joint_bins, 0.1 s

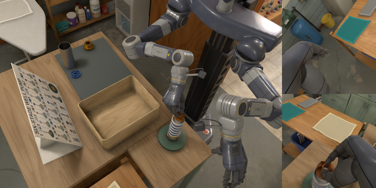R joints -3 84 -65 90 49 -86 85, 456 179 243, -6 42 -90, 99 14 0, 5, tips 15 32 124, 16 59 125, 7 45 63, -10 43 56, -22 42 51. L joints 52 101 -61 69 51 -109 63, 556 438 331, -1 0 -100, -50 -87 0, 96, tips 15 12 123, 21 -106 124, 4 -106 125, -13 -107 122, -28 -104 102. Torso joints 580. Base. Camera 965 438 1126, -42 -41 -81, -74 67 5

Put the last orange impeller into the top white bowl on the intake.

129 126 127 129 127 129 128 0 128 128 128 128 128 128 128 128 128 128 128 128 128 128 128 128 128 128 128 128 128 128 255 128 128 128 128 128 128 128 128 128 128 128 128 128 128 128 128 128 128 128
